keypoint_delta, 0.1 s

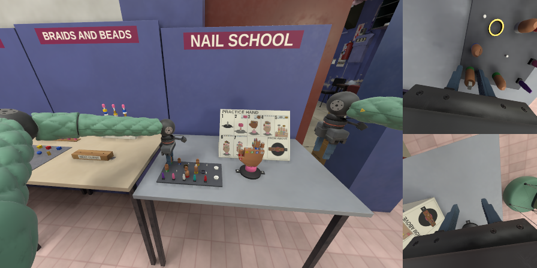R 513 339 520, 0 100 0, -11 0 -99, 53. L -177 496 670, 0 100 0, -9 0 -100, 34. Camera 521, 0 44 90, 100 0 0

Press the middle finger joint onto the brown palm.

R500500500 L500500500503500534496500466
